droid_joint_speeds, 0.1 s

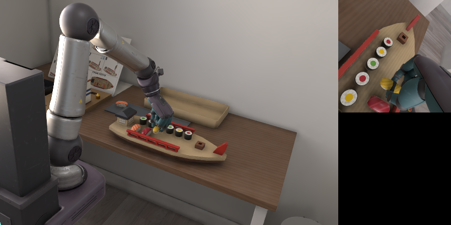R joints 6 13 0 110 -30 56 98, 449 -106 93, -1 21 -98, 6 -98 -21, 9, tips 15 30 124, 15 64 126, 7 44 69, -10 41 61, -21 40 55. Torso joints 505. Base. Camera -534 -589 721, 81 37 -46, 46 -88 10

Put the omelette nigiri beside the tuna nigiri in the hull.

[0.00, 0.00, 0.00, 0.00, 0.00, 0.00, 0.00, 1.00, 0.008, -0.010, 0.008, 0.000, 0.000, 0.000, 0.000, 0.000, 0.000, 0.000, 0.000, 0.000, 0.000, 0.000, 0.000, 0.000, 0.000, 0.000, 0.00]
